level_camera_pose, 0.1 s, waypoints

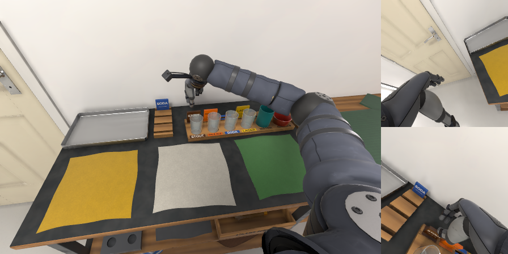R 1 400 578, 0 100 3, -16 -3 99, 16, tips 15 31 124, 24 62 125, 6 63 125, -10 41 64, -21 39 59. L -546 297 91, 0 100 0, 48 0 -88, 96, tips 15 12 123, 21 -106 124, 4 -106 125, -13 -107 122, -28 -104 102. Base. Head -29 43. Camera 523, 0 68 73, 100 0 0
R500600395500600503484497599016t500500500i500500500m500500500r500500500l500500500 L363574273500600500548500412096t500500500i500500500m500500500r500500500l500500500 B500500500 E500500

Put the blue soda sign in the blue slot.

R487600402500600500484500599019t500499500i500502500r500499502 L363575273 E505500
